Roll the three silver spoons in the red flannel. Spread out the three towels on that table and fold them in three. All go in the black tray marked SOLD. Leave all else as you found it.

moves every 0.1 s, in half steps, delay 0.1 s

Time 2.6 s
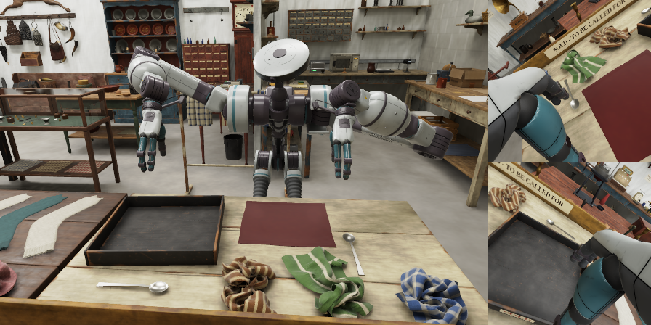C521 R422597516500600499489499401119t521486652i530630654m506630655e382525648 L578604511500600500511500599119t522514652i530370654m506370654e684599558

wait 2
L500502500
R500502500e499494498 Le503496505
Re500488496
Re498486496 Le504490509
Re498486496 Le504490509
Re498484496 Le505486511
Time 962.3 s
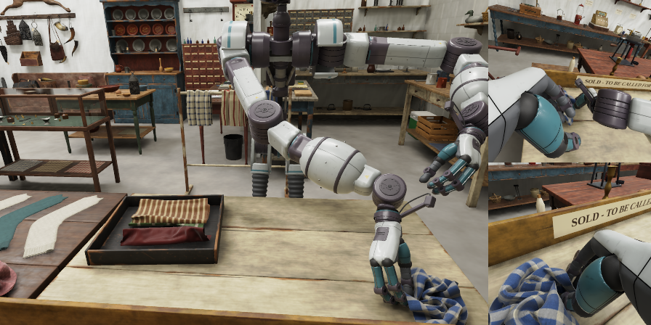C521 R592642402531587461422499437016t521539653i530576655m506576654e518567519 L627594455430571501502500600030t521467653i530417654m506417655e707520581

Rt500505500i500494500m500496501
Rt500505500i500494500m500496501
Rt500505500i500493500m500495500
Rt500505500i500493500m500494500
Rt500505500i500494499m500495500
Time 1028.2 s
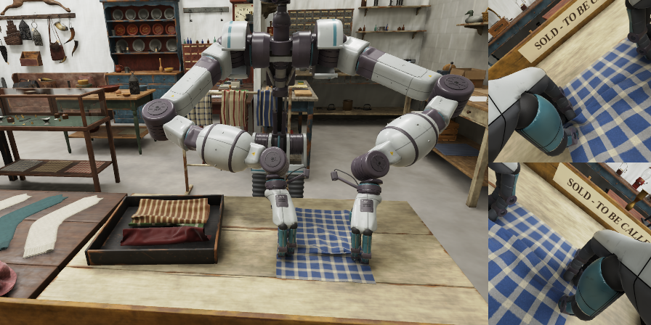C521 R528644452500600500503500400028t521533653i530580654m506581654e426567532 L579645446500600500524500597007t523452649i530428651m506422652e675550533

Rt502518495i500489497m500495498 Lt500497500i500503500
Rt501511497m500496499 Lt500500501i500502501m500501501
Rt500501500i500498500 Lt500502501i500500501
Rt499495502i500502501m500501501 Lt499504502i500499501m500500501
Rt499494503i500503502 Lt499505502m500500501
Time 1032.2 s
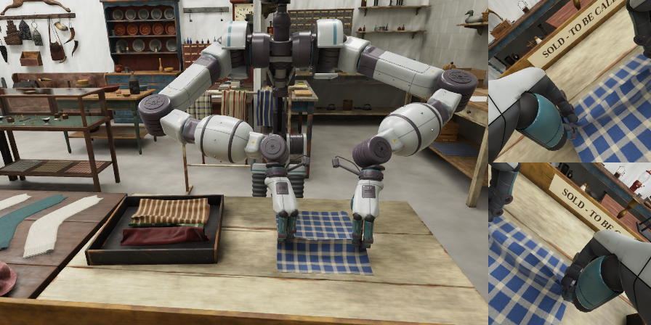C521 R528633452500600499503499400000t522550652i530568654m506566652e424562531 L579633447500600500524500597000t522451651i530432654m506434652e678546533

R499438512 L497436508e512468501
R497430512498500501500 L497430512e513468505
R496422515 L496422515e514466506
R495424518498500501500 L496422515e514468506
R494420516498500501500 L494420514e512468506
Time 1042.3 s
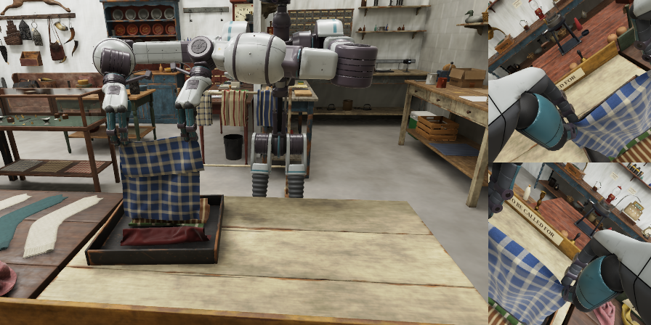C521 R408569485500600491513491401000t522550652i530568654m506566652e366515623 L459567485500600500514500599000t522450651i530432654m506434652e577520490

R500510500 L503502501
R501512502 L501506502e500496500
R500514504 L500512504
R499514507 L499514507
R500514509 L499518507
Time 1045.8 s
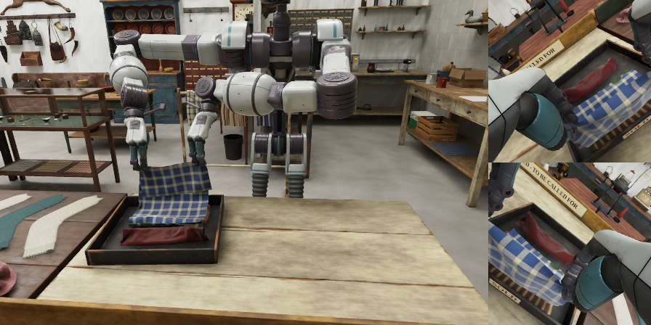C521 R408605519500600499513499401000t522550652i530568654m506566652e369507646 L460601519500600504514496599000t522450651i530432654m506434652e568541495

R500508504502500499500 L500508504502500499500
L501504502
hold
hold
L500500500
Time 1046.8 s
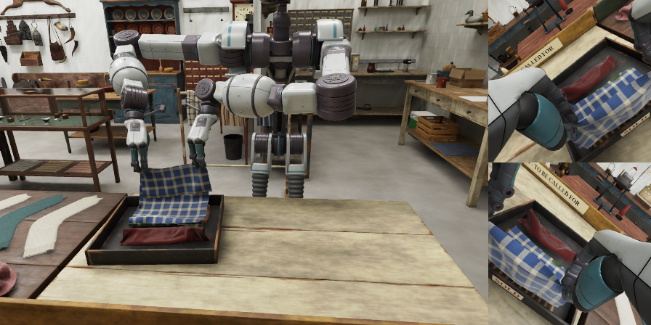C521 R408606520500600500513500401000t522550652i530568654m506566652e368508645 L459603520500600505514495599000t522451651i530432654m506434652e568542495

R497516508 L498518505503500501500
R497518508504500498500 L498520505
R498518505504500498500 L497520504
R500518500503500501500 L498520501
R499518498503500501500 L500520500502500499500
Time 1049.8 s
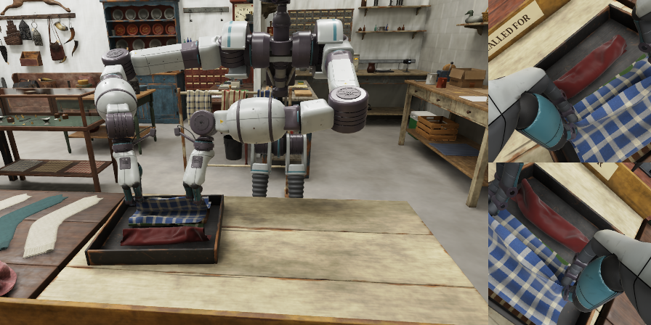C521 R407626500500594533513533406000t522550652i530568654m506566652e367526608 L459626496500594533515467593000t522450651i530432654m506434652e578552497

hold
hold
hold
hold
hold
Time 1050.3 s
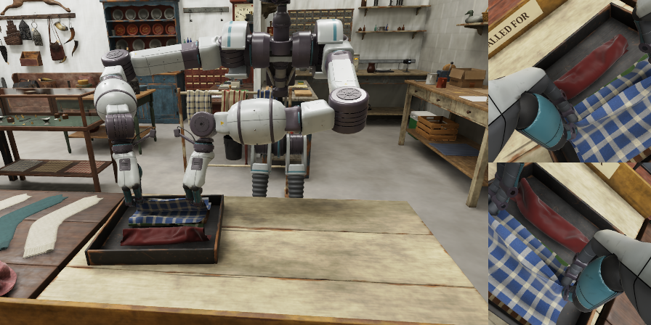C521 R407627499500594533513533407000t522550652i530568654m506566652e368527606 L459626496500594534514467593000t522450651i530432654m506434652e578553497

R498504492504500500500 L499504494504500500500
R497508486509500500500 L498510487507500501500
R498512481511500499500e507506463 L499514480509500500500
R497514479511500499500 L501516479511500499500
R498512477509500500500 L501514479509500500500
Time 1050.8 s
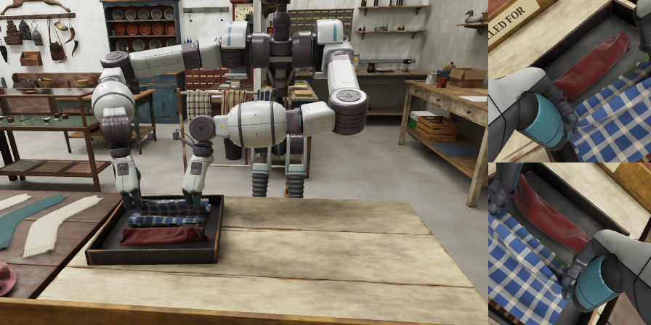C521 R407628497500592539513538409000t522550652i530568654m506566652e368528601 L458628493500593538514462592000t522450651i530432654m506434652e578554497

R498512481507500501500 L500514482509500500500
R498508483507500501500 L499510485507500501500
R499506485507500501500 L499508485507500501500
R500506487505500502500 L500508487
R501506488504500500500 L501508488504500500500
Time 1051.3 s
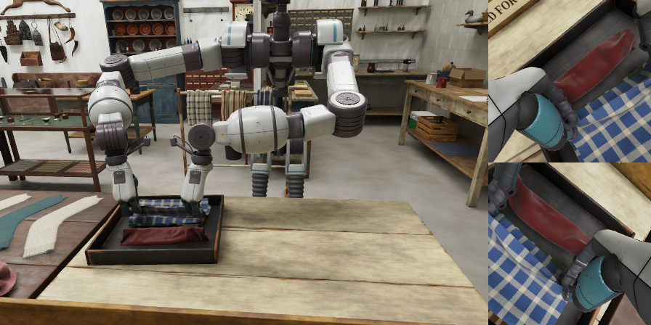C521 R406631492500589546513546412000t522550652i530568654m506566652e371531592 L458631488500589546514454588000t522450651i530432654m506434652e577556498

R500504491 L499506489
R500504491503500501500 L500506491503500501500
hold
hold
hold
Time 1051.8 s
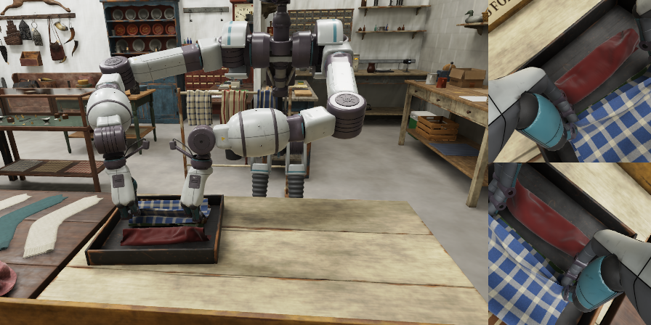C521 R406632490500588548513548413000t522550652i530568654m506566652e372533589 L458632487500588548515452587000t522450651i530432654m506434652e577557499

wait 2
Rt502513495i499489496m500499500 Lt502487496i499509496m501500500
R499500498t500501499i500500499m500506501 L499500498t500499499i499499499m500494501
Rt500490501i500509500m500512502 Lt500510501i500491500m500489502
Rt500487502i500511500m500512502 Lt500513502i500490501m499489502
Rt500487502i500511501 Lt500514503i500491501m500491502
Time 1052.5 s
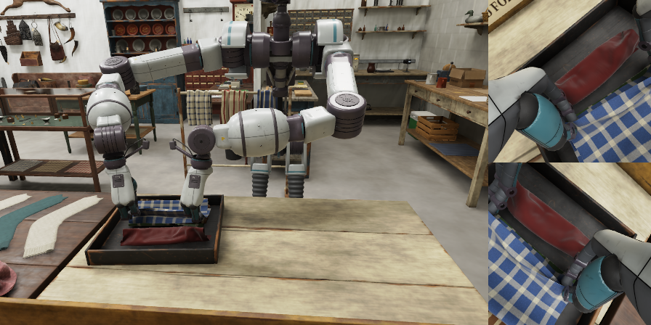C521 R406632490500588548513548413001t521549651i530569654m506571653e372533589 L458632486500588548515452587001t521451651i530430653m506429653e577557499

Rt500494501i500504500 Lt500506502i500496501m500497501
Lt500501500
Ri500499500
L502498499i500501500
R501498497
R500498496
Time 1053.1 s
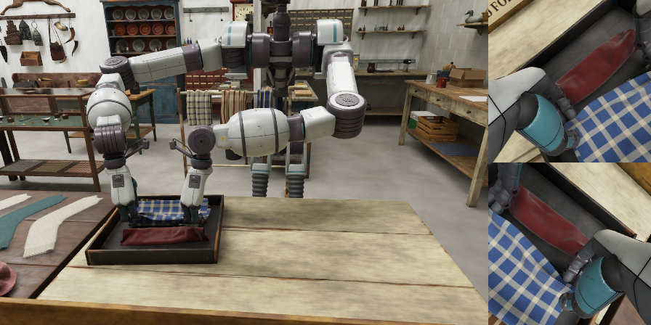C521 R406632490500588548513548413021t522537653i530578654m506578655e372533589 L458632486500588548515452587020t522462653i530421655m506421655e577557499

R500498496 L499498498
R499498494 L500498496
R498496492 L501496493e498490496
R497496490 L504496489
R496496487 L505494487
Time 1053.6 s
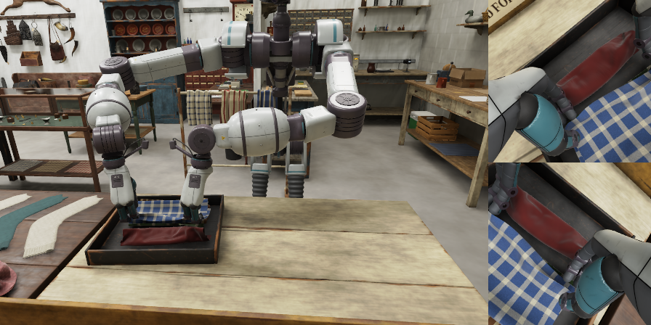C521 R406631488500588548513548413021t522537653i530578655m506578655e372533587 L458632486500588548515452587020t522462653i530422655m506421655e577556498

R495496485 L505494487499500498500
R495492485497500499500 L504492485
R493492486 L505492487498500501500
R493492486 L507492488498500501500
R493488486496500502500 L509488487496500500500
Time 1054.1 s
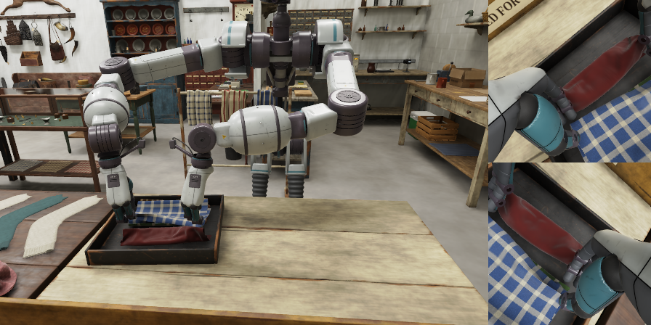C521 R405630484500588547513547413021t522537653i530578655m506578655e373533586 L460630482500588547514453587020t522462653i530422655m506421655e578555498

R492484484494500501500 L509484487496500500500
R490480485493500499500 L511480490493500499500
R489476487491500500500 L512476492491500500500
R489472492489500501500 L510472493489500501500
R491472495489500501500 L507472497488500499500
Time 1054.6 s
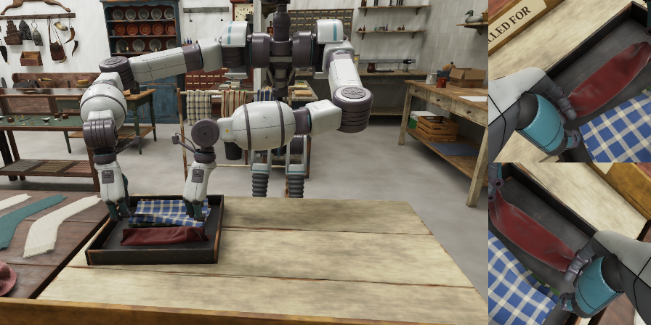C521 R402625480500591542513542410021t522537653i530578655m506578655e373532586 L462625478500591542514458590020t522462653i530422655m506421655e581552496

R496470497488500499500 L503470501488500499500e506474490
R498468501488500499500 L501468502488500499500
R497462504487500500500 L500462504488500499500
R500456504487500500500 L499458507488500499500
R501456506488500499500 L502456508487500500500
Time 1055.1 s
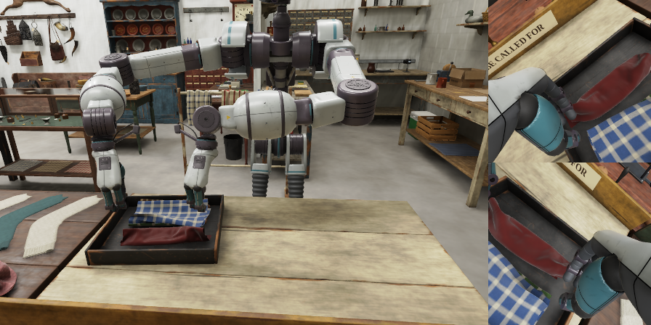C521 R401618479500594533513533407021t522537653i530578655m506578655e370529593 L463618478500594533514467593020t522462653i530422655m506421655e583546494

R502456504488500499500 L500456509487500502500
R500458504488500499500 L499458507489500501500e501470493
R500462504489500501500 L500460504490500498500
R499468503491500500500 L498466505490500498500
R499476503493500499500 L499476507493500499500
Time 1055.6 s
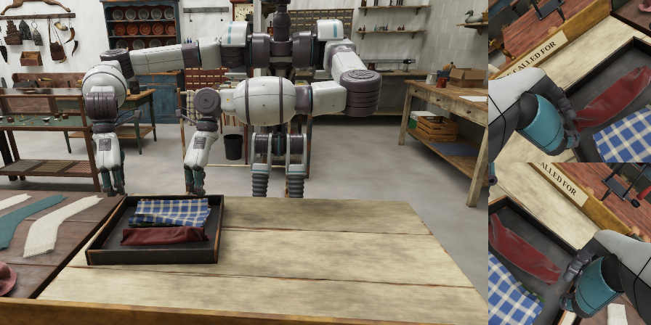C521 R401605480500598521513521403021t522537653i530578655m506578655e368525602 L463605479500598521514480597020t522462653i530422655m506421655e584538492

R499484503496500500500 L499484503
hold
R502500499 L500500500500500500500
hold
Rt500499500i500501500m500501500 L502500499t500502501i500499500m500499500
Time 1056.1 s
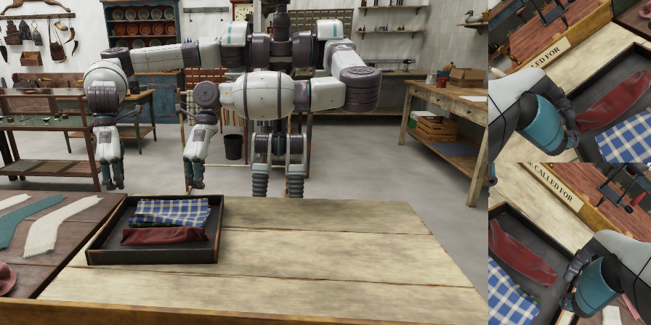C521 R401601481500598517513517402021t522537653i530578655m506578655e367523605 L463601480500598517514483597020t522462653i530422655m506421655e583536492

R501494502497500499500t500496500i500504500m500505500 L510494502498500501500t500505501i500495500m500496500
R504488505496502500500t500492500i500508500m500508500 L521488503496500500500t500508500i500492500m500492500
R509482509494502501500t500490500i500510500m500510500 L531480505493500499500t500510500i500489500m500490500
R510478511493502499500t500489500i500511500m500511500 L537478507493502499500t500511500i500489500m500489500
R510476511493502499500t500489500i500511500m500511500 L538476506493502499500t500512500i500489500m500489500e537478498
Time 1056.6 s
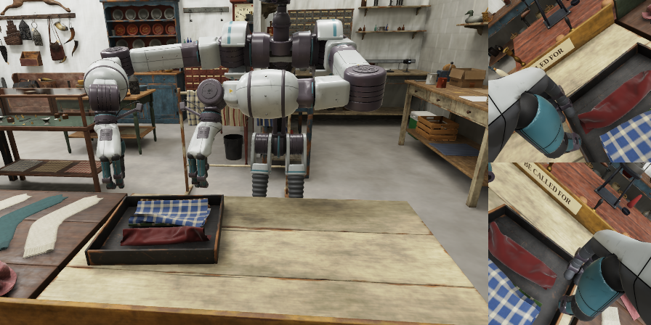C521 R402599481500599515512514402035t522531653i530585655m506586655e367522607 L467599480500599514514486598035t521469653i530414655m506414655e587535492

R512476510491502500500t500488500i500512500m500511500 L541474507493500499500t500512500i500489500m500488500e538476497
R510474511491502500500t500488500i500512500m500511500 L545470505491500500500t500512500i500489500m500488500e544478499
R511476513491502500500t500488500i500511500m500511500 L548474508491500500500t500512500i500489500m500489500e547482500
R512470510491502500500t500488500i500511500m500511500 L552472506491500500500t500512500i500489500m500489500e547480501
R512472512492502502500t500489500i500510500m500510500 L554476507493500499500t500510500i500490500m500490500e550482502
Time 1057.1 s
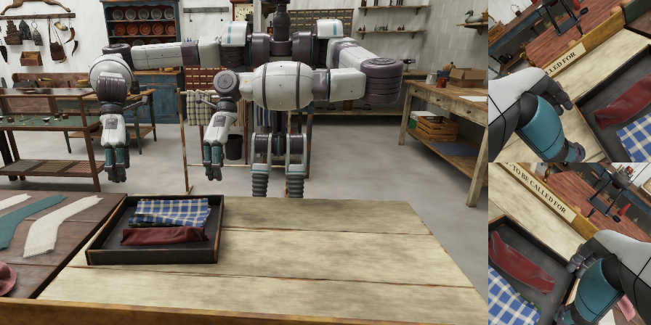C521 R405592484500600506510506401069t521513653i530603655m505603655e366519614 L479592481500600506515494599070t521487654i530397655m506397655e599530491

R514474511493502499500t500493500 L555478504495502498500e553484503
R512476512493502499500 L555480504495502498500e554486507
R512476512494502501500 L561484502496500500500e561488511
R515474513494502501500 L567486501496500500500e569486513
R518476514496502500500 L578490500496500500500e578488518
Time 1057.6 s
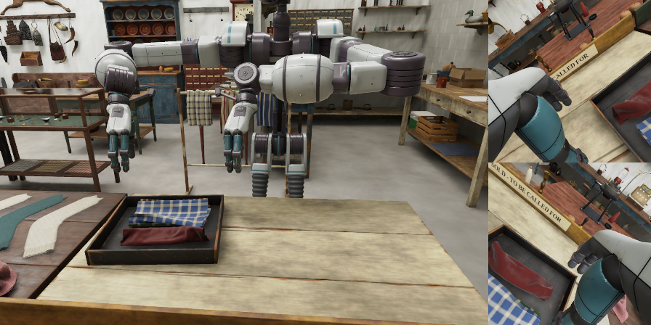C521 R408585487499600499508499400090t521503653i530613655m505613655e366517620 L494586482500600499516501599089t521497654i530387655m506387655e614526492

R520474515496502500500 L587488500496500500500e587488524
R520472515496502500500 L595490498497500499500e595488532
R523472515494502501500 L599490498497500499500e602490540
R521472516494502501500 L602490499497500499500e605488547
R521474516496502500500 L606490498496500500500e609488556
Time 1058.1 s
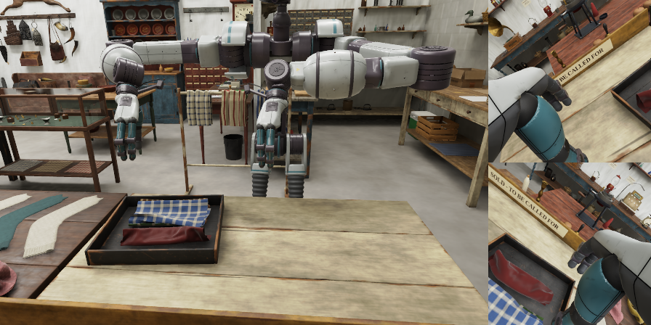C521 R414578490499600494506494400090t521503653i530613655m505613655e366515624 L518583482499600495516505599090t521497654i530387655m506387655e639523500

R523474515496502500500 L605492496e608488563
R523474515496502500500 L605492496497502499500e603488570
R520476515 L600492496e598488574
R520480515497502499500 L595494498497500499500e589492577
R520480513496502500500 L586492498e579492575
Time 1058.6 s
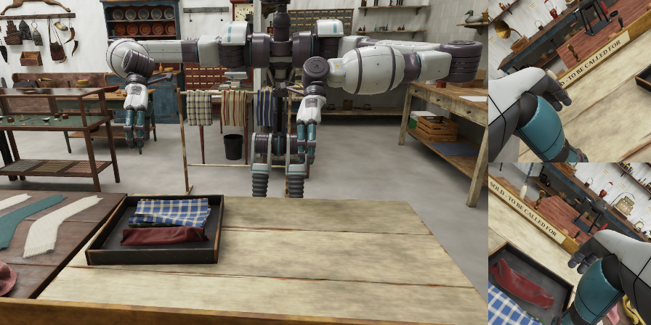C521 R420571494498599489505489401090t521503653i530613655m505613655e366513628 L547581480499600492517508598090t521497654i530387655m506387655e668520518

R516482510 L579494497498500501500e569492573
R513486509498500501500 L565496497
R511486508 L555496498497500499500
L532498498
R501498502499500498500 L511500499
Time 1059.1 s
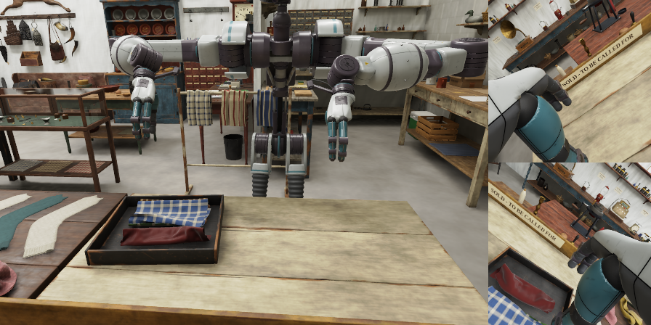C521 R424566497498599486504487401090t521503653i530613655m505613655e366512630 L565579480499599490517510598090t521497654i530387655m506387655e686518536

hold
hold
hold
hold
hold
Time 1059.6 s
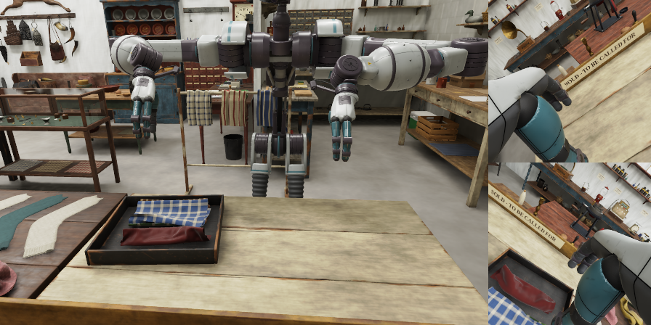C521 R424566497499599486504486401090t521503653i530613655m505613655e366512631 L568579479499599489517511598090t521497654i530387655m506387655e687518537

hold
L500500500
hold
hold
hold
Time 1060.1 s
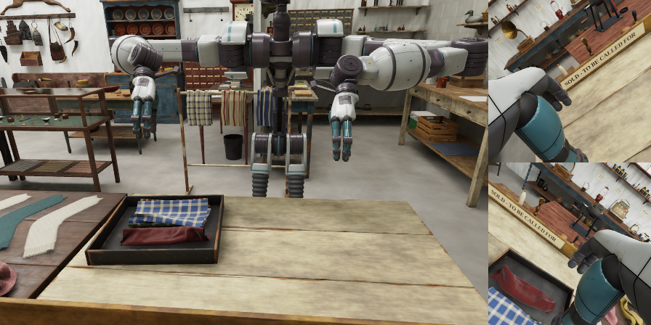C521 R424566497499599486504486401090t521503653i530613655m505613655e366512631 L568579479499599489517511598090t521497654i530387655m506387655e687518537

hold
hold
hold
hold
hold
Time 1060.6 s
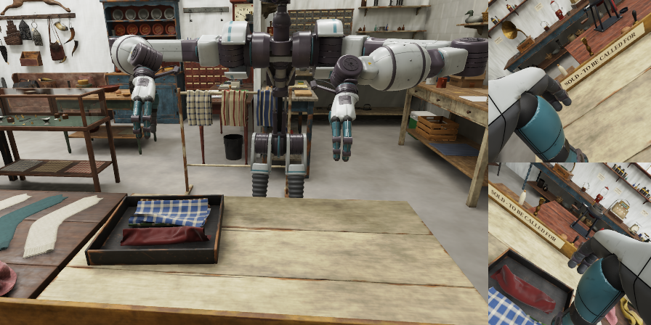C521 R424566497499599486504486401090t521503653i530613655m505613655e366512631 L568579479499599489517511598090t521497654i530387655m506387655e687518537

done
